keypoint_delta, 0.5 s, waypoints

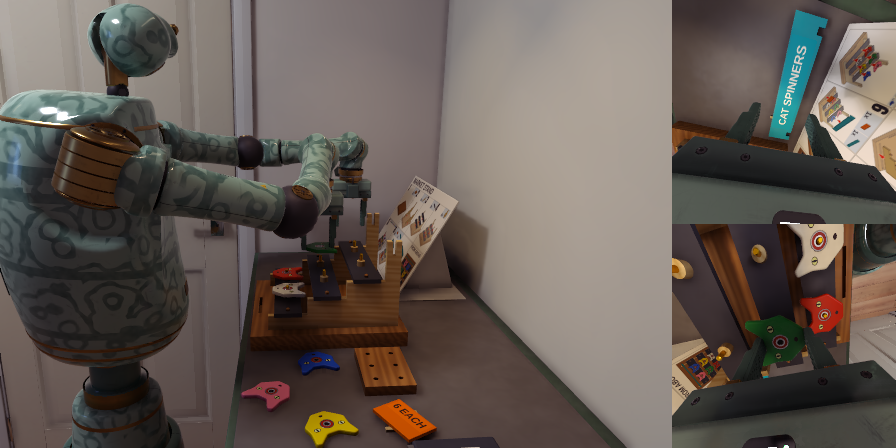R -36 338 1154, 0 100 -1, -99 0 -10, 53. L 46 353 1439, 0 100 0, 99 0 15, 63. Base. Camera 504, 0 24 97, 100 -2 0

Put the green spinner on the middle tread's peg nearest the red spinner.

R502510500489501499509501500 L500500500 B500500500
